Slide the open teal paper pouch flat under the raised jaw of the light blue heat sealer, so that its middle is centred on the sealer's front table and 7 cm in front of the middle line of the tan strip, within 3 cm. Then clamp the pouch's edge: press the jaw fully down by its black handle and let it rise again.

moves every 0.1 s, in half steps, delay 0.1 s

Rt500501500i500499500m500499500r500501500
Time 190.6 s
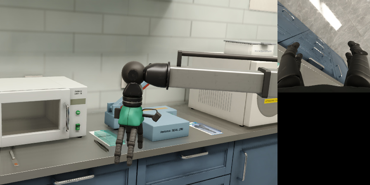C511 R498597504500600500478500403126t518426647i518574647m482574647r482426647e523536502

R499500514501504506500t500509500i500491500m500491500r500509500
R496500536504510514500t500512500i500488500m500488500r500512500
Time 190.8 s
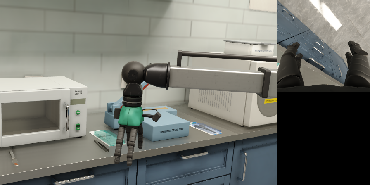C511 R498597505499600500477500403126t518427647i518573647m482573647r482427647e523536502

R497496557506516521500t500511500i500489500m500489500r500511500
R496494571508520525500t500503500i500499500m500499500r500501500
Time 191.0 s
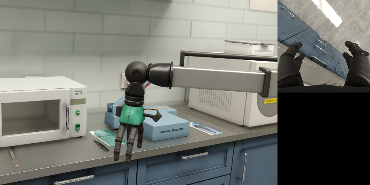C511 R498597510493600502473500404111t518436647i518564647m482564647r482436647e526536505

R495490579510522526500t500508502i500485502m500485502r500515502
R494488580511522527500t500497500i500497500m500497500r500503500
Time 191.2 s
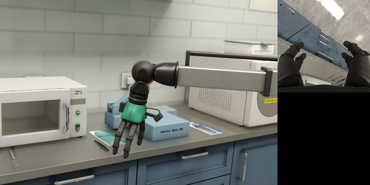C511 R497596516486599505467500406107t518439647i518562647m482562647r482438647e531536510

R493484585512524526500t500500499i500498499m500498499r500502499
R491482586514524524500t500500499i500499499m500499499r500501499
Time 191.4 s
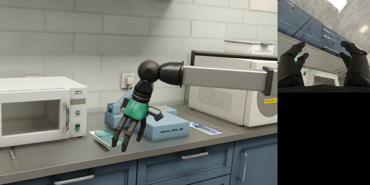C511 R496595528474596512457500410099t518440648i518555648m482555648r482445648e535536515

R489480589515524523500t500518501i500476500m500476500r500524500
R487476591515526523500t500501500i500501500m500501500r500499500
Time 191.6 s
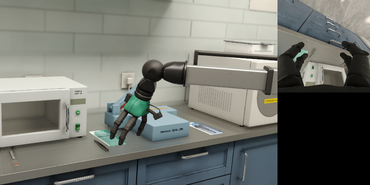C511 R494592538467592520448500415099t518441647i518556647m482556647r482445647e538536520

R484474595516526521500t500497499i500508499m500508499r500492499
R480474597518526520500
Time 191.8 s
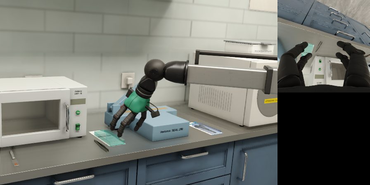C511 R493590546463589526442500419079t518449648i518544648m482544648r482456648e540536525

R474476598514526517500
R471478598514524514500
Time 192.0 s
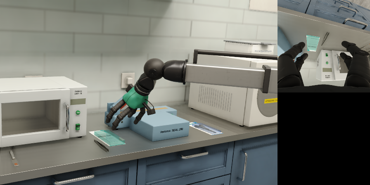C511 R490587560459583538432500427101t518441647i518558647m482558647r482442647e540536529

R471480592512520510500
R468484585509518508500
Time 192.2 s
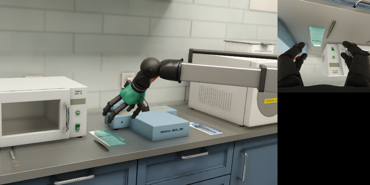C511 R487584571459579545426500433102t518441647i518559647m482559647r482441647e537536535

R469488573506516505500
R472492562505514504500
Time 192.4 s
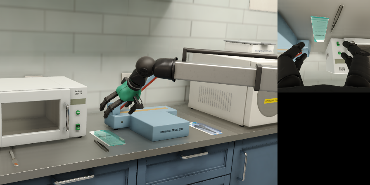C511 R484583578460577549422500437102t518441647i518559647m482559647r482441647e533536541

R478496552504512501500
R481498542503508500500
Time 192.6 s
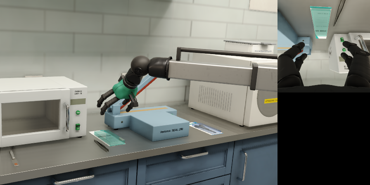C511 R480582587462576553418500442102t518441647i518559647m482559647r482441647e528536546

R487498525502506501500
R497500510
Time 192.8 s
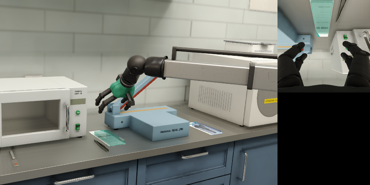C511 R478582591464576555417500445102t518441647i518559647m482559647r482441647e525536549

R502500501500500500500
hold
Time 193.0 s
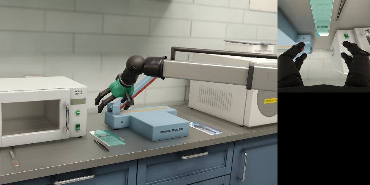C511 R478582592464575555416500445102t518441647i518559647m482559647r482441647e524536550

hold
R500504500
R500514500e499514502
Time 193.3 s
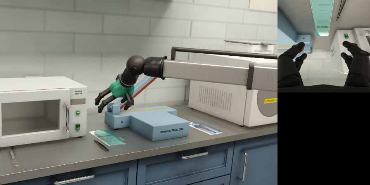C511 R478582592464575555416500445102t518441647i518559647m482559647r482441647e524536550

R500530500e499530502
R498544499e497540503
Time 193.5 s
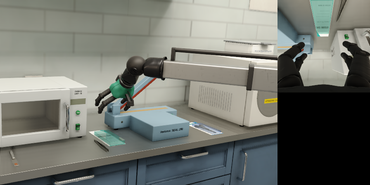C511 R478583592464575555416500445102t518441647i518559647m482559647r482441647e524537550

R498556499e496544505
R500556500e495544506
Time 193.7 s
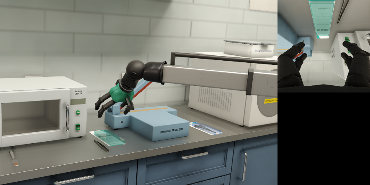C511 R478588592464576555416500445102t518441647i518559647m482559647r482441647e524542550

R502552501e499542504
R500548500e499542502
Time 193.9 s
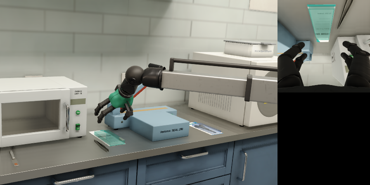C511 R478593592465577554416500445102t518441647i518559647m482559647r482441647e524547551

R500548500e499542502
R500552500e499542502
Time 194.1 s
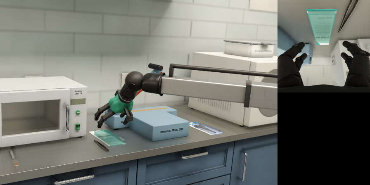C511 R478599592465577554417500445102t518441647i518559647m482559647r482441647e524552551

R500548500e500542500
R500536500e504542495
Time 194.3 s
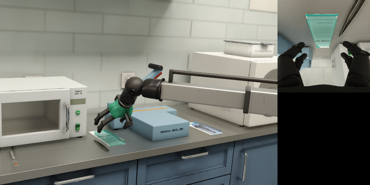C511 R478604592465577554416500445102t518441647i518559647m482559647r482441647e524557551

R500518500e504524495
R500504500
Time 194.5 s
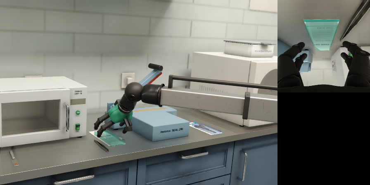C511 R478608592464576555416500445102t518441647i518559647m482559647r482441647e524562550

hold
hold
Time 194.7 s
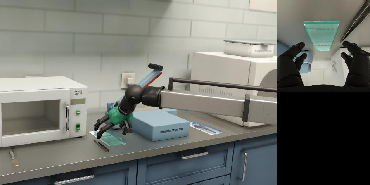C511 R478609592464575555416500445102t518441647i518559647m482559647r482441647e524562550

hold
R494504511498500499500t500507500i500494500m500494500r500506500
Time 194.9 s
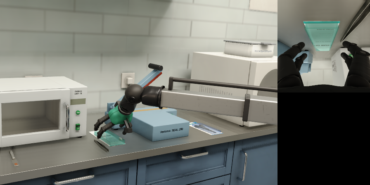C511 R478609592464575555416500445102t518441647i518559647m482559647r482441647e524562550

R488508524497502497500t500514500i500488500m500488500r500512500
R485512531493502496500t500512500i500488500m500488500r500512500
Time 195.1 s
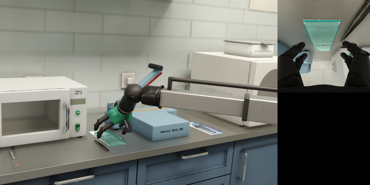C511 R477609593465576554416500445096t518444647i518557647m482557647r482443647e523562551

R484514529489502494500t500507500i500488500m500488500r500512500
R487514523489502494500t500503500i500488500m500488500r500512500
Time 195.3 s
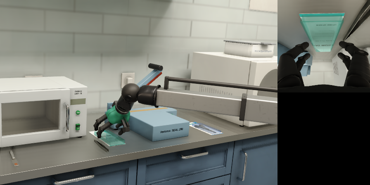C511 R476611597466578552416500446079t518453647i518548647m482548647r482452647e521563555

R489512517491500492500t500503500i500495500m500495500r500505500
R495510512494500495500t500505500i500495500m500495500r500505500
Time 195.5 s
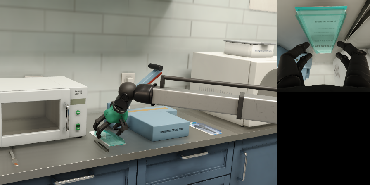C511 R474612599469581549416500446071t518455647i518542647m482542647r482458647e518562560

R498508506494502498500t500507500i500496500m500496500r500504500
Rt500501500i500491499m500491499r500509499
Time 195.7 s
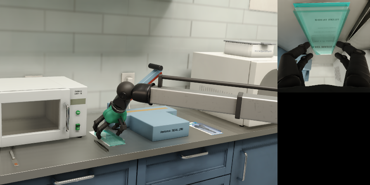C511 R474613600470583547415500447067t518458647i518540647m482540647r482460647e516562562

Rt500513498i500474495m500474495r500526495
Rt500527493i500457485m500459485r500541485
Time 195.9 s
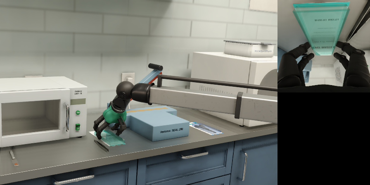C511 R474614600471584546415500447064t518458647i518538646m482535646r482465646e515562563

Rt500533491i500456483m500461483r500539483
Rt500524495i500466489m500485494r500515494
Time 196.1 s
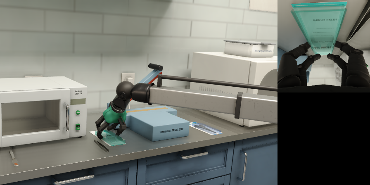C511 R474614600471584546415500447058t518460646i518533646m482509639r482491639e515562563

Rt500515498i500478495m500507505r500493505
Rt500507500i500488498m500515507r500485507
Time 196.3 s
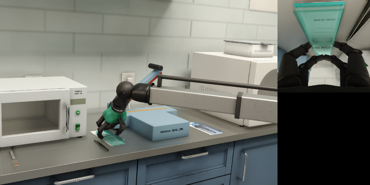C511 R474614600471584546415500447052t518462646i518530646m482506638r482494638e515562563

Rt500503500i500495499m500518506r500482506
Rt500499500i500501500m500517504r500483504
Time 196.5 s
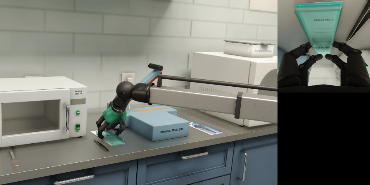C511 R474614600471584547415500447051t518463646i518529646m482511641r482489641e515562563

R500490500t500498500i500502500m500513503r500487503e500490500
R500474500t500502500i500499500m500505502r500495502e500474500
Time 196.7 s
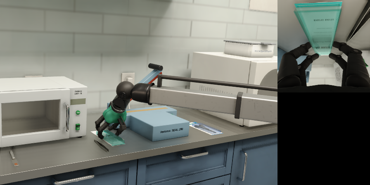C511 R474613600471584547415500447053t518461646i518530646m482524645r482476645e515562563

R500458500t500505500i500495500m500499501r500501501e501462498
R500450500t500505500i500496500m500498500r500502500e503458497
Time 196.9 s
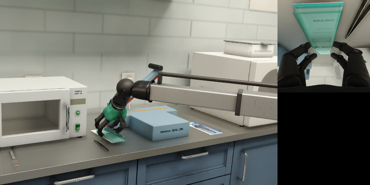C511 R474610600471583547415500447054t518461646i518531646m482528646r482472646e515560563

R500446500t500503500i500496500e504456495
R500446500e504458495
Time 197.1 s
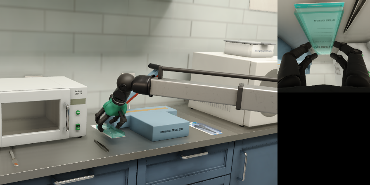C511 R474604600470583547415500447054t518462647i518532646m482526646r482474646e515555562

R500452500i500496500m500501500r500499500e500458500
R500464500t500502500e498460506
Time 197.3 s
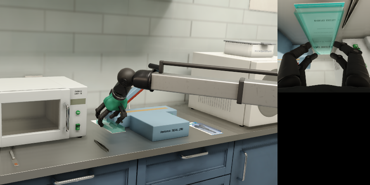C511 R474599600470583548415500447054t518462647i518532647m482526646r482474646e516550562

Ri500496500e498478506
hold
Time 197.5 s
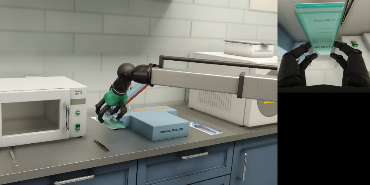C511 R474595600471583547415500447055t518461647i518532647m482527646r482473646e515545563

R500502500
hold
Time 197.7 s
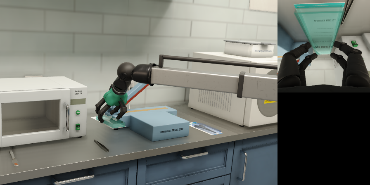C511 R474596600471583547415500447055t518461647i518532647m482527646r482473646e515544563

hold
R509492489506500502500m500501501
R522484477512500507500r500499501
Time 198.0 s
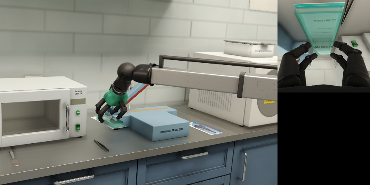C511 R474596600471583547415500447055t518461647i518532647m482527646r482473646e515544563

R542478477514500509500
R560478490514500509500
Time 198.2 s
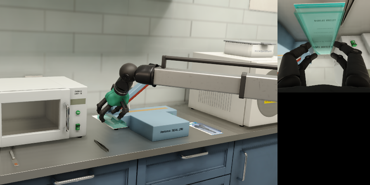C511 R476594598468580550415500447055t518461647i518532647m482528647r482473646e519544558

R574484511511500506500
R581490531506500502500
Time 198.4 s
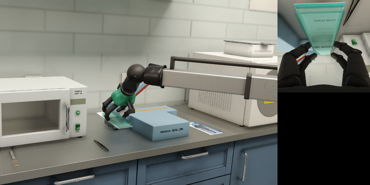C511 R480592597467578554415500447055t518461647i518532647m482528647r482472647e527544555

R582496542
R581500546
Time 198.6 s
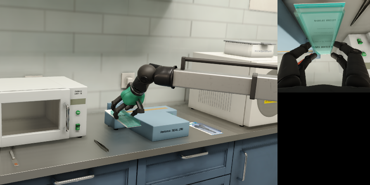C511 R491590600465575557415500447056t518461647i518532647m482528647r482472647e536544556

R580500548
R579502549498500499500
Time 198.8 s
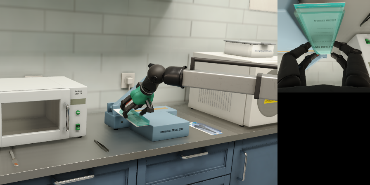C511 R501590605465575557415500447056t518461647i518532647m482528647r482472647e545544561

R577502551
R576504552497500497500
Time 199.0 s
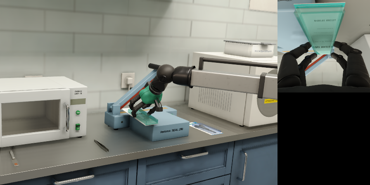C511 R510590611465575556415500447056t518461647i518532647m482528647r482472647e554544565

R571506556
R564506558495500496500
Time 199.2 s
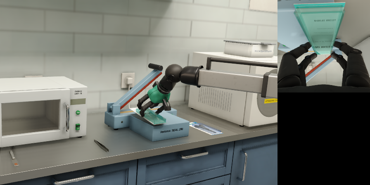C511 R518591616465576555415500447056t518461647i518533647m482528647r482472647e562544571

R541510557493500496500
R517514558489500494500
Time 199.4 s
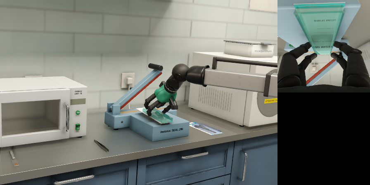C511 R525592623466577554415500447056t518461647i518533647m482528647r482472647e568544577

R493514556491500492500
R478512549492502494500
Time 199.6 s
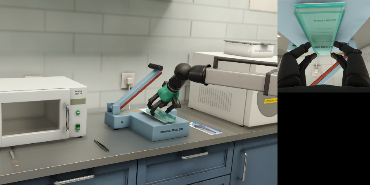C511 R528593629467579551416500446056t518461647i518533647m482528647r482472647e569544585

R474508541493502496500
R478506536494500498500
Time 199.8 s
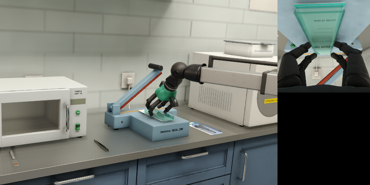C511 R525595635470582549415500447056t518461647i518533647m482528647r482472647e565544591

R481502529
R484500523
